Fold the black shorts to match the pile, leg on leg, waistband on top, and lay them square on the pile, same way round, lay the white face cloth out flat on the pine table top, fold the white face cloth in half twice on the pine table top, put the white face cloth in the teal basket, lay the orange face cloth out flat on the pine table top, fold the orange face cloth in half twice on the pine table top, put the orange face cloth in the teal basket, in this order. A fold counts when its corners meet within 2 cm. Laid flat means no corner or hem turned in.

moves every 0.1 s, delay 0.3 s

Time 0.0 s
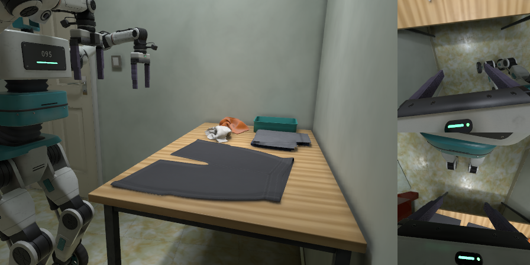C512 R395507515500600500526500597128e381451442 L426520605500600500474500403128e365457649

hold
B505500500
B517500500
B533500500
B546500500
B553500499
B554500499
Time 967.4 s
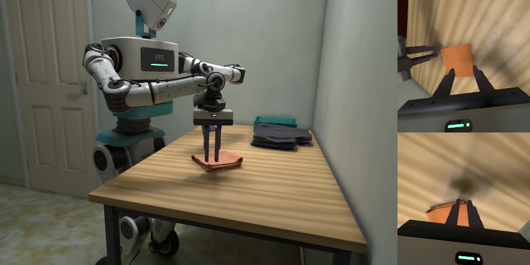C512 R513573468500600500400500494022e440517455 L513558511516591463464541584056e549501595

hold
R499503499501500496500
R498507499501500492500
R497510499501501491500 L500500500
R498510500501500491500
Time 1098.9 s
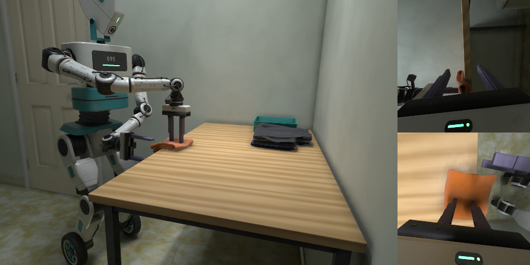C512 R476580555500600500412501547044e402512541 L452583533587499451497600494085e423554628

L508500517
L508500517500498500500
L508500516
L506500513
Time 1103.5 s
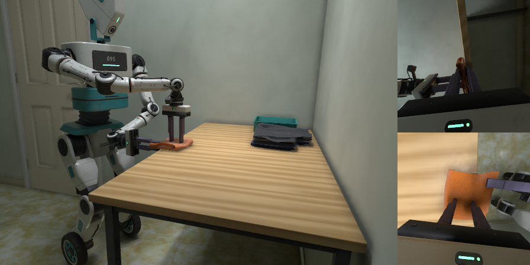C512 R476580555500600499412500547044e402511541 L456582545590500456500600499020e432554634

L497500493
L497500493
L497500493
L497500493
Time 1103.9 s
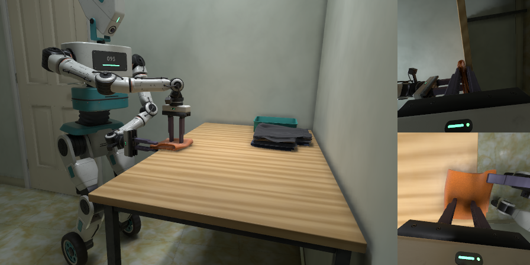C512 R476580555500600499412500547044e402511541 L454582543590500456500600499020e430554632

L498500494
L498500494
L498500493
L498501493
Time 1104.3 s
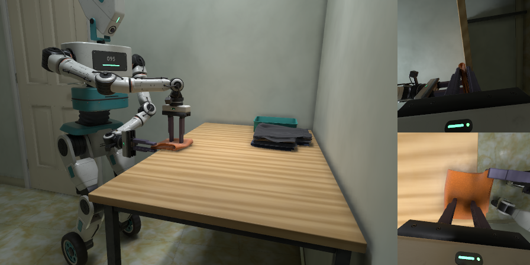C512 R476580555500600499412501547044e402511541 L453582540590500456500600499019e427553630

L498500494
L498500494
L498500494
L497500494
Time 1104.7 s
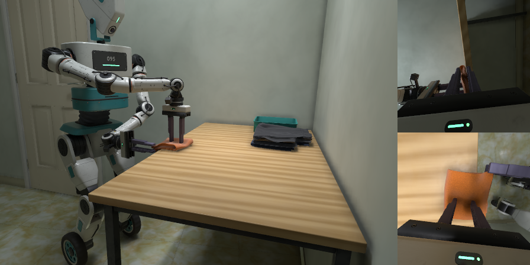C512 R476580555500600499412501547044e402511541 L452582537590500456500600499019e425553627

L497500495
L499501497
hold
hold
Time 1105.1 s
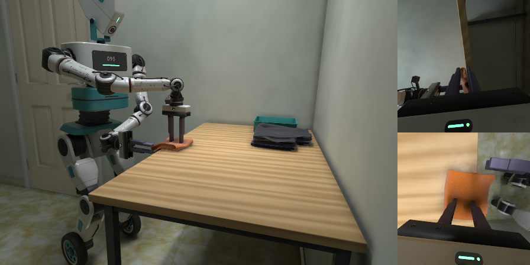C512 R476580555500600500412501547044e402511541 L451582534590500456500600499019e423552625

L500501500497501502500
L500503499493501504500
L500504499489502505500
L499505499486503507500
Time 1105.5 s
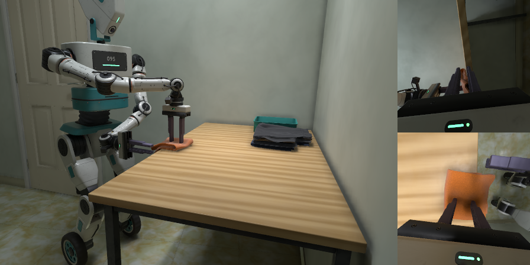C512 R476580555500600500412501547044e402511541 L451582533590500456500600499019e422552624

L499507500485503508500
L500506499485503508500
L500506499485502508500
L500506499485503508503
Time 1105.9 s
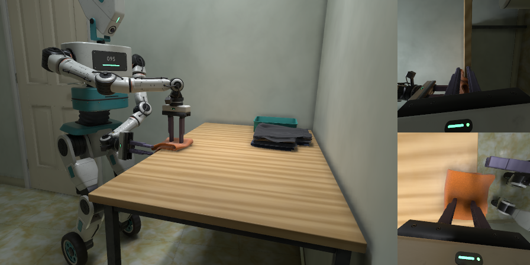C512 R476580555500600500412501547044e402511541 L450584533588500453491598484019e422552626

L499506499485503508500
L500506499485503508500
L499506498485503508500
L500507499486503508500
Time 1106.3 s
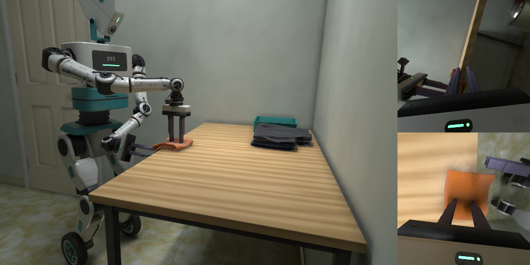C512 R476580555500600500412501547044e402511541 L450586533586500449478590463019e422554627

L500506499485503508500
L500506499485502508500
L499506498485503507500
L499505499486503507500
